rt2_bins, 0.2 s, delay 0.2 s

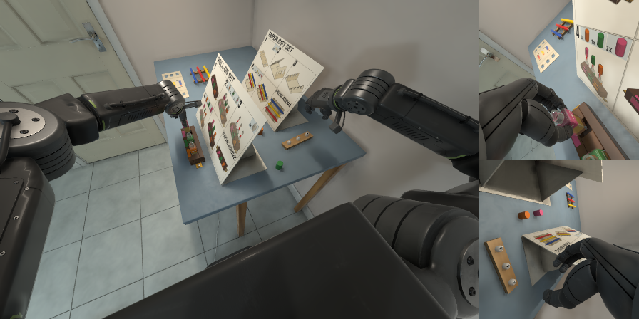R 422 -439 190, 18 -50 -84, 94 34 0, 36, tips 13 15 104, 20 64 105, 5 63 105, -9 34 55, -18 33 50. L 669 -13 94, 0 0 -100, -100 1 0, 19, tips 13 -22 104, 20 -54 105, 5 -54 105, -9 -35 47, -18 -35 42. Base. Camera 121 -30 540, 53 -22 -82, -38 -92 0

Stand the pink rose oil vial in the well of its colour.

0 128 128 128 128 128 128 142 128 128 128 128 128 128 128 128 128 128 128 128 128 128 128 127 127 123 128 128 127 240 128 128 128 128 128 128 128 128 128 128 128 128 128 128 128 128 128 128
